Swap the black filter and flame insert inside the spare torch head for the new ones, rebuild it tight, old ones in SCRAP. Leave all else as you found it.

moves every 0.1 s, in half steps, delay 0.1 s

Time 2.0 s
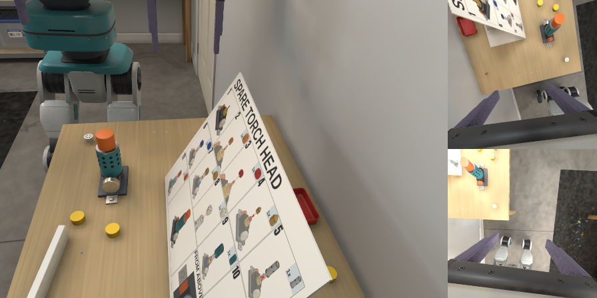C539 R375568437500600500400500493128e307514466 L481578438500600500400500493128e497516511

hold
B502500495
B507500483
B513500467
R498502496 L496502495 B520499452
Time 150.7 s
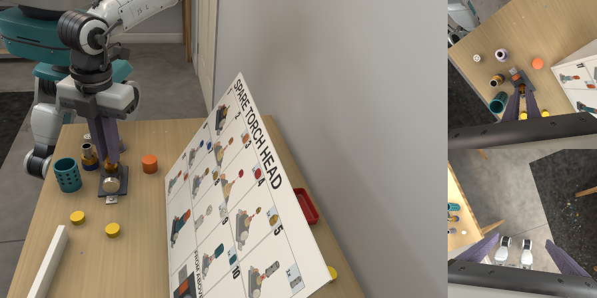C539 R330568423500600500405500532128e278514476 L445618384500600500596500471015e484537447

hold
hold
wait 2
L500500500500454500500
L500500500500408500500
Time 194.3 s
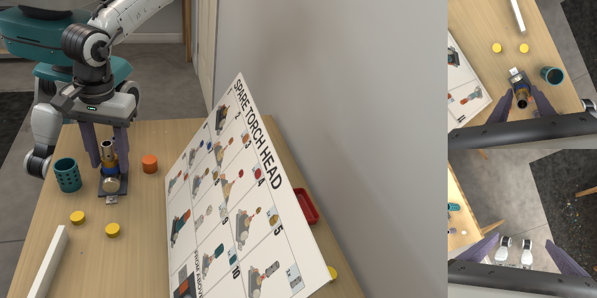C539 R329568423500600500405500532128e278514476 L445623384500600500402500517052e482533446

hold
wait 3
L500492500
L500478500
L500452500
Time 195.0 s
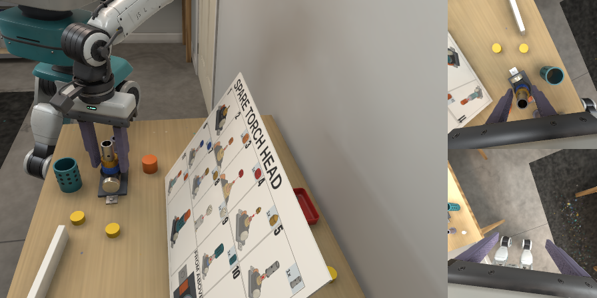C539 R329568423500600500405500532128e278514476 L445623384500600500402500518052e482533446

L498424500
L498412502
L497414504
L494436509502494500500
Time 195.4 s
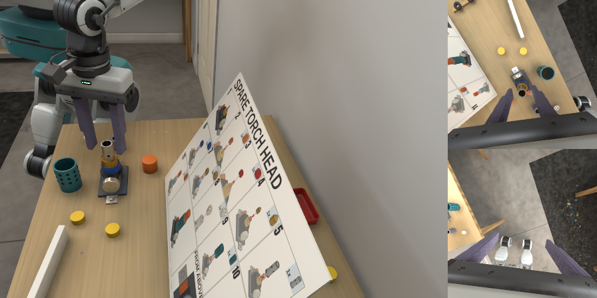C539 R329568423500600500405500532128e278514476 L445610384500600499402500518052e482529449

L488466520502484500500
L482494529500476500486
L480512529500468498500
L480522527500464500500
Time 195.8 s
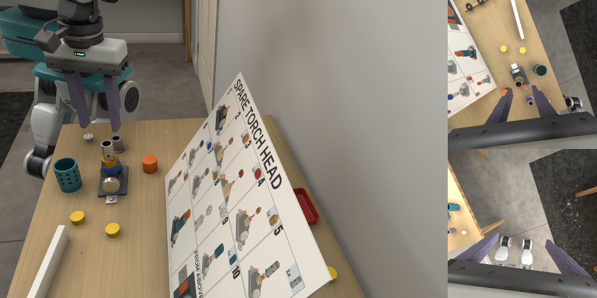C539 R329568423500600500405500532128e278514476 L443599387499600500401500510052e483526451

L482524527502462500500e509510506
L482524527500462500500
L482524527500464500500
L480524527500464502500
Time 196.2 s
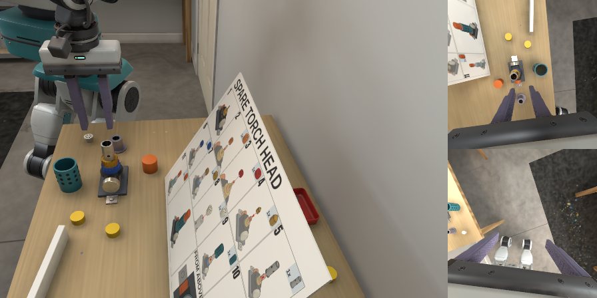C539 R330568423500600500405500532128e278514476 L438604394500600500402500480038e484527453

L482524527500462502500
L482524527502462500500
L480524527502462500500
L482524529500464500500
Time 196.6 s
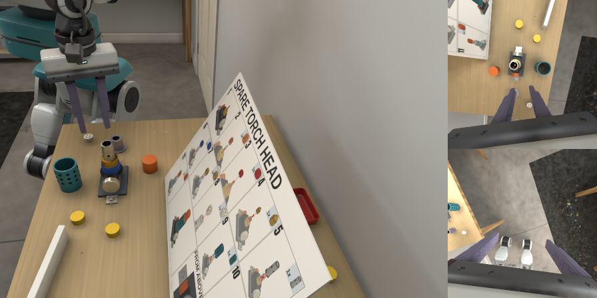C539 R330568423500600500405500532128e278514476 L434609400500600500412500453038e485528453

L482522527500464500500
L482522527500462500500
L482524527500462500500
L480524527500464502500
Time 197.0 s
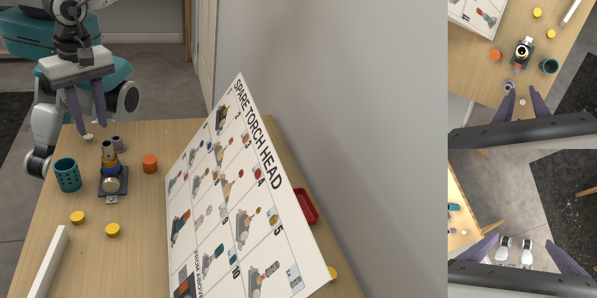C539 R330568423500600500405500532128e278514476 L431614405500600500426500433038e485527453

L482524527500464502500
L482522527500462500500
L482522527500462500500e493500493
L482524527500462500500
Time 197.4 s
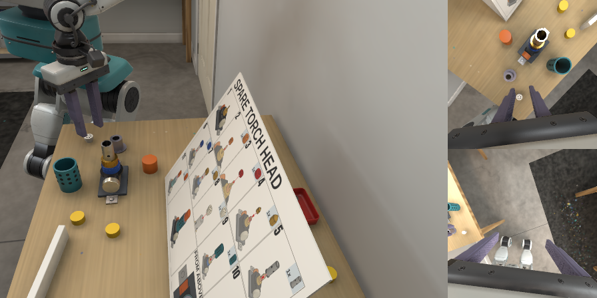C539 R330568423500600500405500532128e278514476 L426620412500600500451500413038e484526452

L482524527500462502500
L483522525500466500500
L483520523502470500500
L489514516502478502500
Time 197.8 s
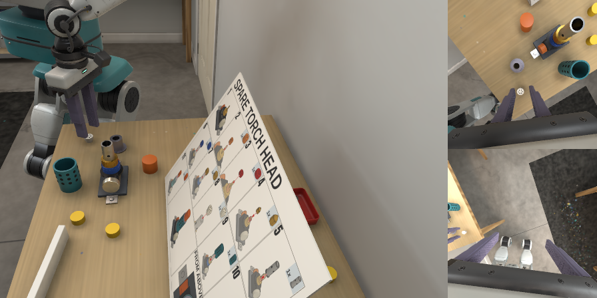C539 R330568423500600500405500532128e278514476 L422625418501600499476500403038e482525450

L494506507500490502500
hold
L500500500500500500500
hold
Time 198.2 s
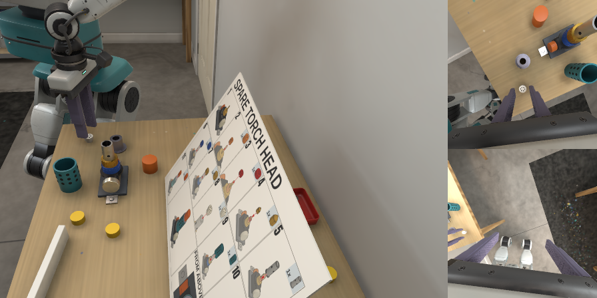C539 R330568423500600500405500532128e278514476 L421627420500600500486500401038e481525449

hold
L500512498
L498524498
L498524500
L500516500
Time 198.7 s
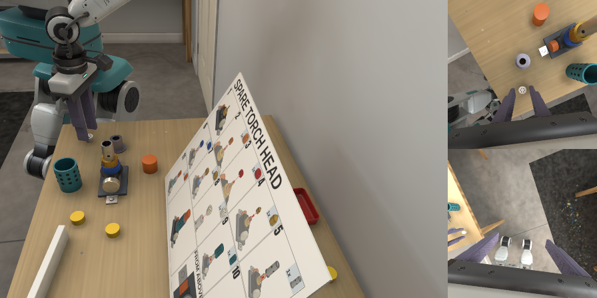C539 R329568423500600500405500532128e278514476 L421629420500600500486500401038e480525448

L500508500
hold
hold
L500500500500500500462
hold
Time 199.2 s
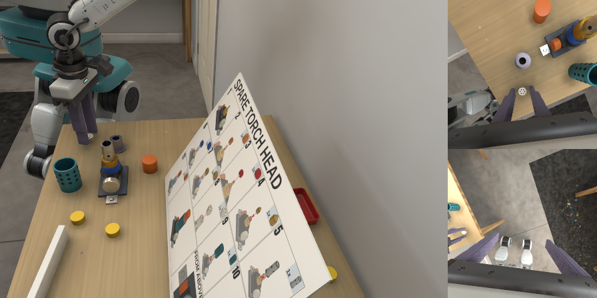C539 R329568423500600500405500532128e278514476 L421632420500600500486500401038e479526447

hold
hold
hold
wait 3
L500484498
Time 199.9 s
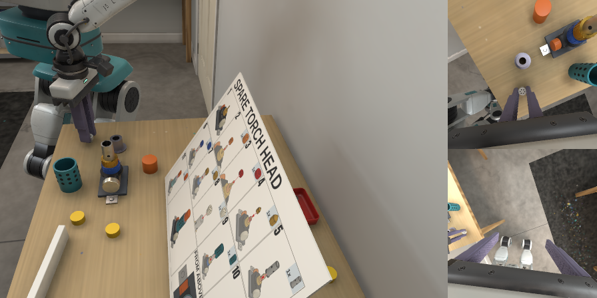C539 R329568423500600500405500532128e278514476 L421632420500600500486500401020e479526447

L503464495
L512444482500496500500
L523430466500490500500
L537430446500486500500
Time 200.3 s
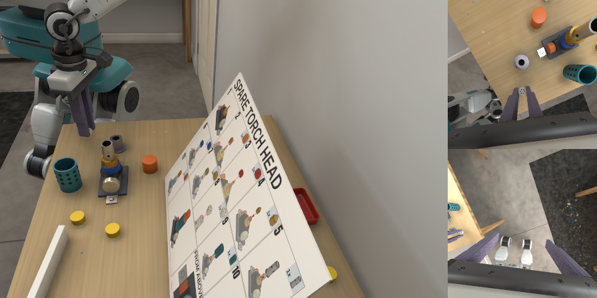C539 R329568423500600500405500532128e278514476 L422624418500600500487500401020e482525451

L549436430500482498500
L552438425500480498500
L552438423500480498500
L552440425500480498500
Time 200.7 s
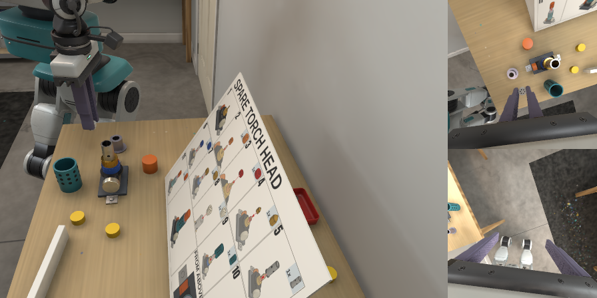C539 R330568423500600500405500532128e278514476 L430611406499600500498500400020e484524455

L550446426498480498500
L544464435498484500500
L537488446498488500500
L523516468
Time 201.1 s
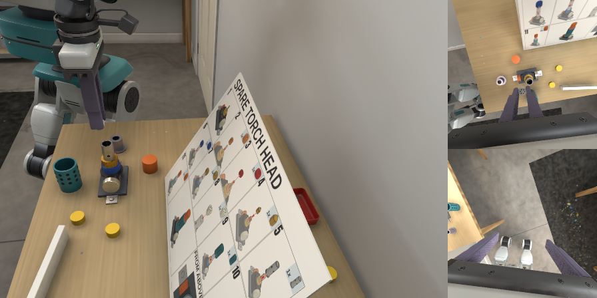C539 R329568423500600500405500532128e278514476 L441599390500600500513500401020e480520452

L509530486
L503522496
hold
hold
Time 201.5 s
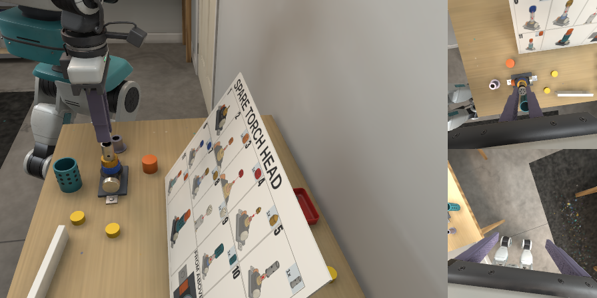C539 R329568423500600500405500532128e278514476 L445602384500600500517500401020e479521450

hold
hold
L500508502
L499514504
L500516502
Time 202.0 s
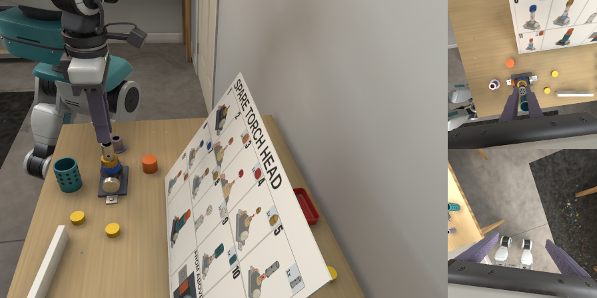C539 R329568423500600500405500532128e278514476 L445602384500600500517500401020e479522450

L500514500
L500510500
hold
hold
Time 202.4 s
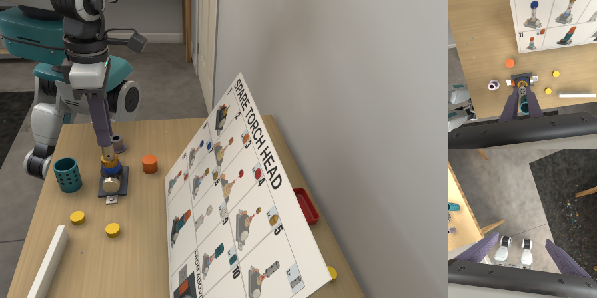C539 R329568423500600500405500532128e278514476 L445605384500600499517499401020e480522450

L500514500
L498518500
L500514500
L500508500502500500510
L500504500502500500509
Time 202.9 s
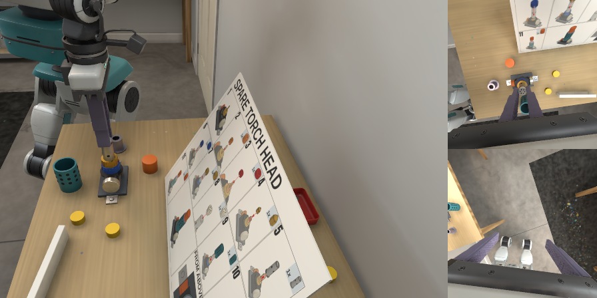C539 R329568424500600500405500532128e278514476 L445605384500600499517499401020e479522449

hold
hold
hold
hold
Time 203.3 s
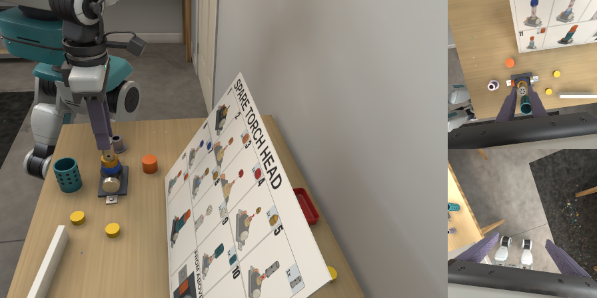C539 R329568423500600500405500532128e278514476 L445606384500600500517500401030e479522449

L500498500
L500494500
L500488500
L502486498
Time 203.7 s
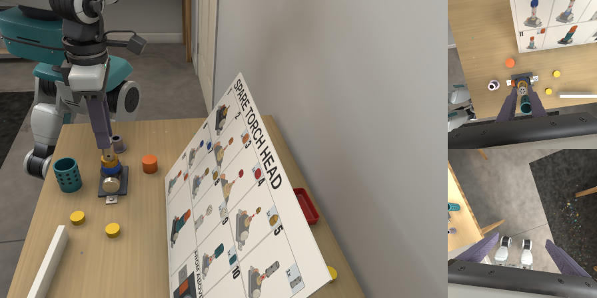C539 R329568423500600500405500532128e278514476 L445605384500600500517500401029e479522449

L502488498
L500492500
hold
hold
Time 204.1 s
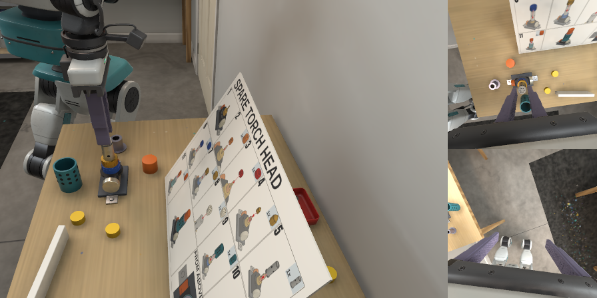C539 R329568423500600500405500532128e278514476 L445603384500600500517500401029e479522450

L500500500500500500471
hold
hold
hold
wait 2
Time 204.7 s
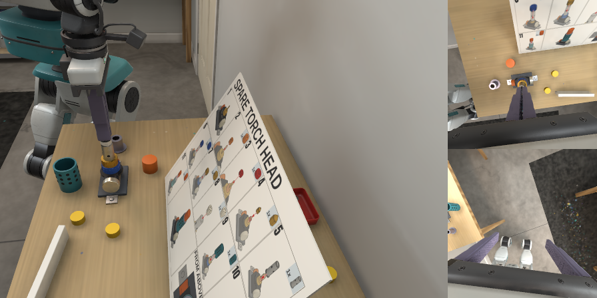C539 R329568423500600500405500532128e278514476 L445603384500600500517500401000e479521450

hold
L500506500
L500514500
L498520500
L498522500
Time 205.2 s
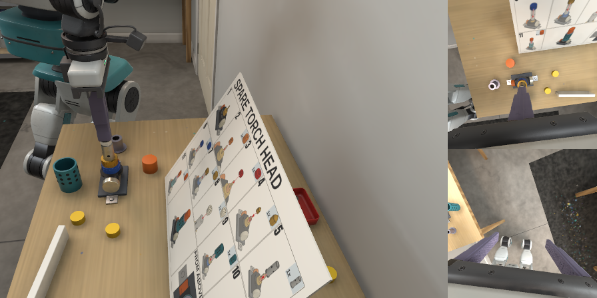C539 R329568423500600500405500532128e278514476 L445604384500600500517500401000e479522449

L498530500
L498536500
hold
L498532500
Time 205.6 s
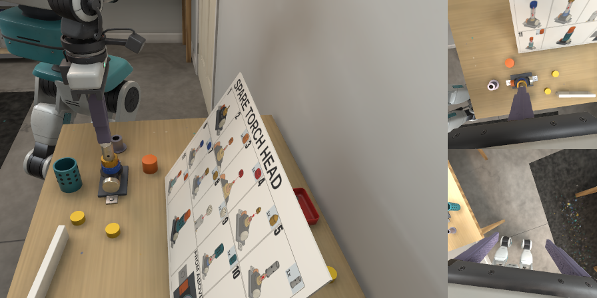C539 R329567424500600500405500532128e278514476 L445605384501600499517499401000e479522449

hold
hold
L498520502
L498504500
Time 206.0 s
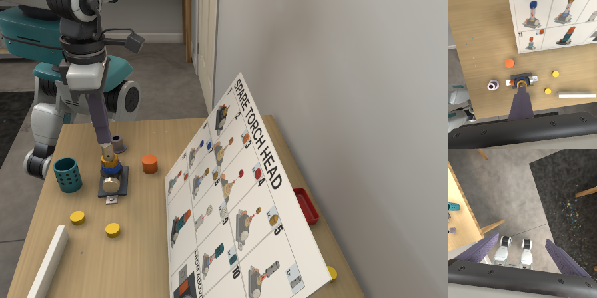C539 R329568424500600500405500532128e278514476 L445605384501600499517499401000e478522448

L496478499
L492456498
L476468497
L460500494500500500540
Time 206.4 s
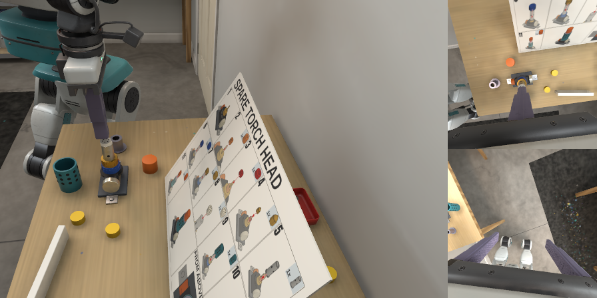C539 R329568423500600500405500532128e278514476 L444601384500600500517500401000e478520449

L447532489500498500540
L439552488500500500540
L437558489500500502540
L441556490500500502534
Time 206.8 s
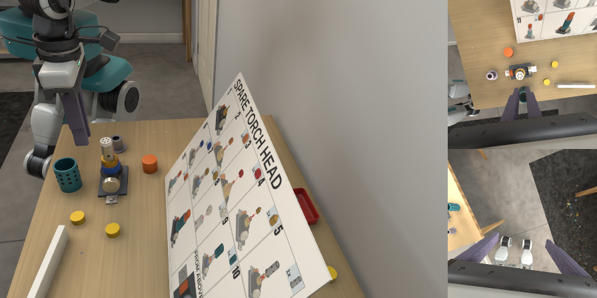C539 R329568423500600500405500532128e278514476 L435604382501600500518500402017e471518443

L455542493
L473526494
L486512497
hold
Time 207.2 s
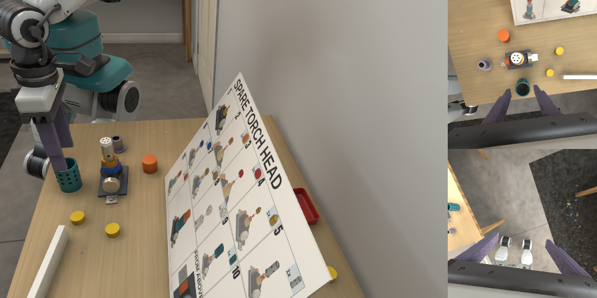C539 R329568423500600500405500532128e278514476 L423615380501600501517500402062e464520437

hold
hold
hold
hold
L502512500
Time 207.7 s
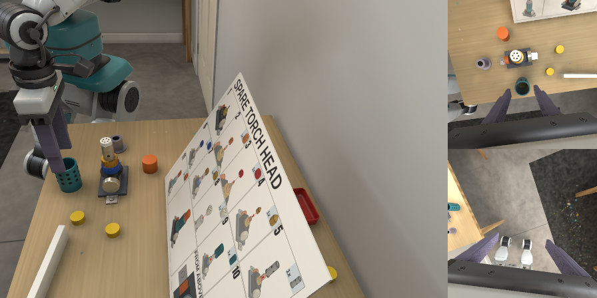C539 R329568423500600500405500532128e278514476 L423615380500600500517500402062e464520437

L502526500
L502540500
L500542498
L500532500
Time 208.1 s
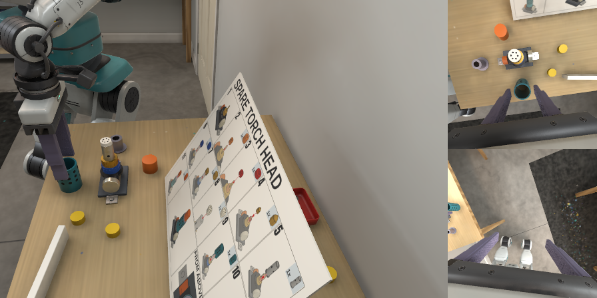C539 R329568423500600500405500532128e278514476 L423622380500600500517500401062e463522435

L500518500
hold
hold
L500500500500500500460
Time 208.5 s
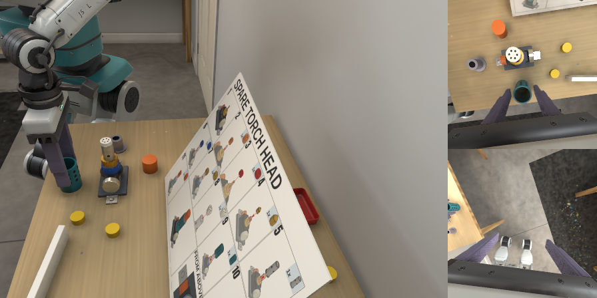C539 R329568423500600500405500532128e278514476 L423625380500600500517500401062e463523434

L500500500500500500460
L500500500500500500460
hold
L500500500500500500460
L500500500500500500490
L500500500500500500490
L500500500500500500490
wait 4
L500486500
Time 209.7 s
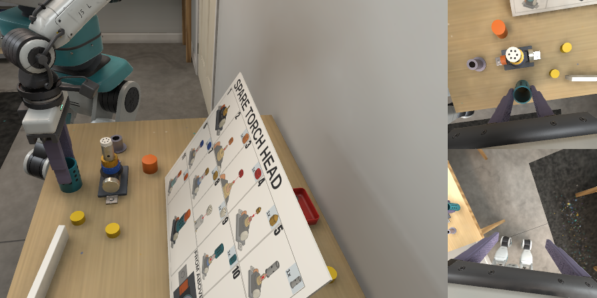C539 R329568423500600500405500532128e278514476 L423625380500600500517500401045e463523434

L500470500
L498444500
L502422500
L514408503
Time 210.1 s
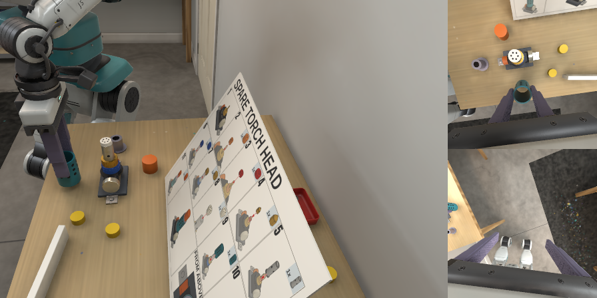C539 R329568423500600500405500532128e278514476 L423619380500600500517500401045e464521436

L527406506
L545412507e534488535
L559420510
L563426511
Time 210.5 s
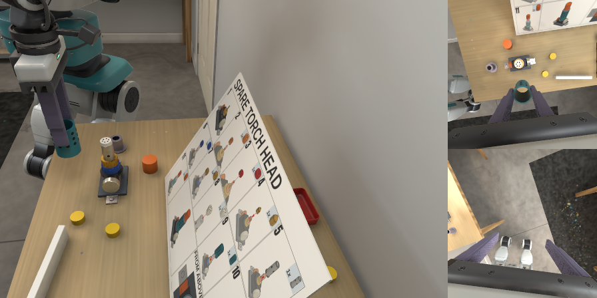C539 R329568423500600500405500532128e278514476 L429599381500600500517500401045e469516443

L559430510
L553450511
L543478509
L528520504
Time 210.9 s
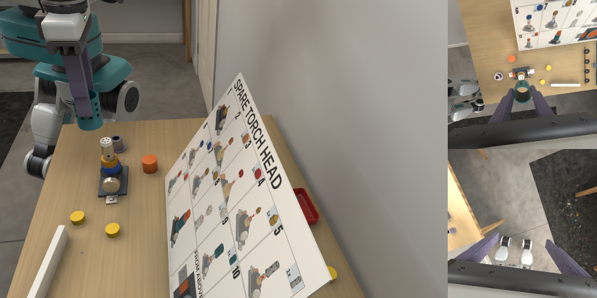C539 R329568423500600500405500532128e278514476 L441584384499600500517500401045e476516451

L510550500
L502552500
L500538500
L498520500
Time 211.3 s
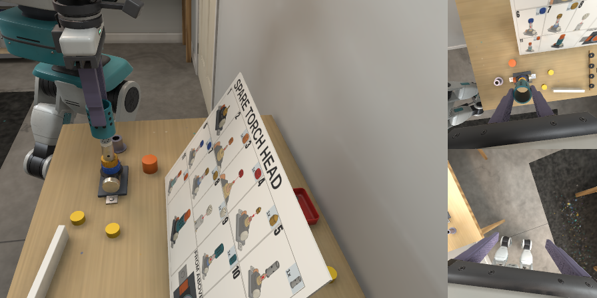C539 R329568423500600500405500532128e278514476 L445591384500600501517500401045e478519451

L500506500
hold
hold
hold
L500512500
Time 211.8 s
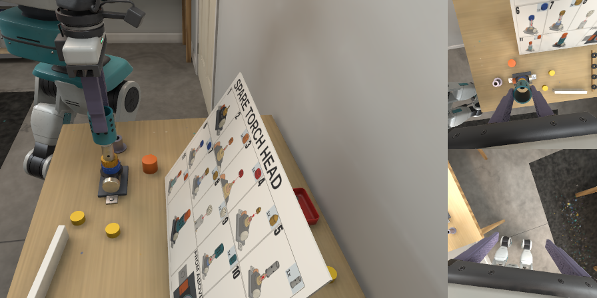C539 R329568423500600500405500532128e278514476 L445594384500600500517500402045e479520451

L500528500
L500548500
L500560500
L500558502
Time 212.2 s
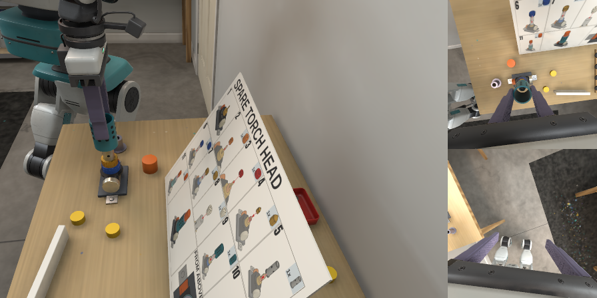C539 R329568423500600500405500532128e278514476 L445600384500600500517500401045e479521450

L502548500
L500532500
L500520500
hold
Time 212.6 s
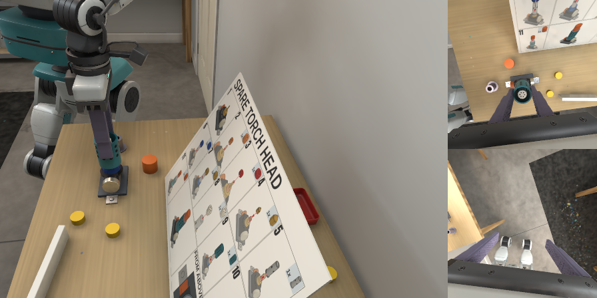C539 R330568423500600500405500532128e278514476 L445611384500600500517500402045e480524448

L500502500
hold
hold
L500510500
L500520500
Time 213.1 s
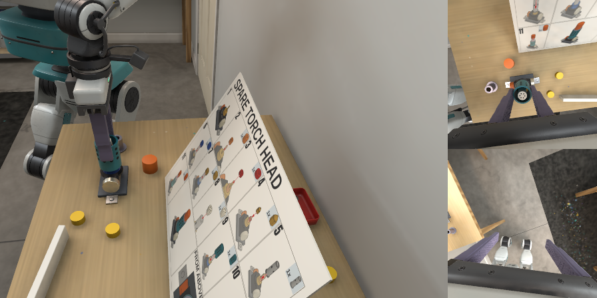C539 R329568423500600500405500532128e278514476 L445612384500600500517500402045e480525448

L500520500
L500514500
hold
hold
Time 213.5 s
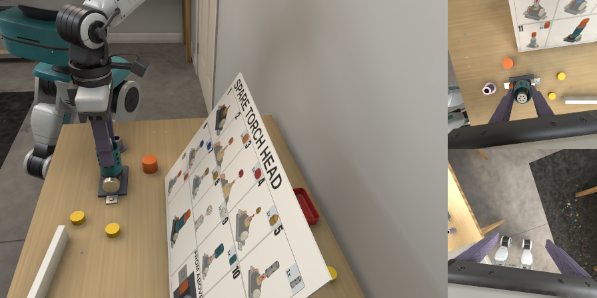C539 R329568423500600500405500532128e278514476 L445616384500600500517500401045e480526447

hold
hold
hold
L500500500500500500515
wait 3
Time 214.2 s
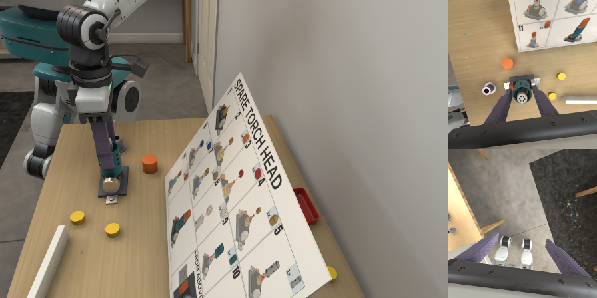C539 R329568423500600500405500532128e278514476 L445616384500600500517500401060e480526447

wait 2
L500498500
hold
L500492500
L500478500
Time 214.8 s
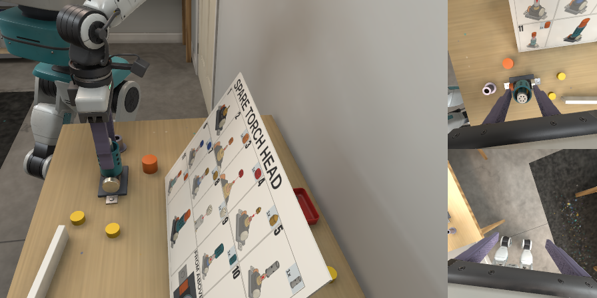C539 R329568423500600500405500532128e278514476 L445615384500600500517500401060e480526447

L500454500
L500428500
L499418504
L498424512
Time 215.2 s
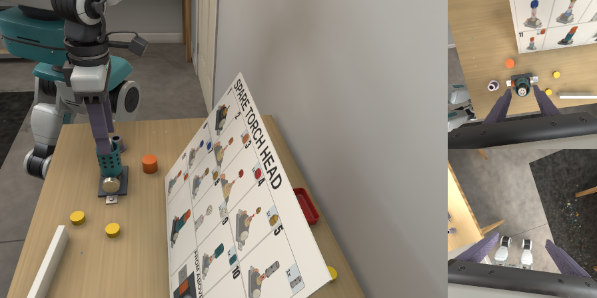C539 R329568423500600500405500532128e278514476 L445603384500600500517500401060e480523449

L494452529500500500485
L490492551500502500500
L488526569500504500500
L487544583500504500500
